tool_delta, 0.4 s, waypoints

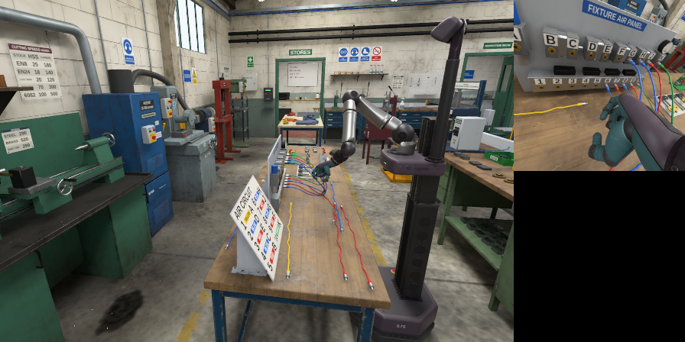R 343 542 1477, -24 95 -22, -68 -1 73, 14, tips 17 26 106, 17 67 108, 7 43 74, -10 40 66, -22 39 59. Base. Camera 709, -1 31 95, 100 2 0

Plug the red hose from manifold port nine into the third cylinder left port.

R537364595521502443501t500500500i499500500m500500500r500500500l501500499 B500500500
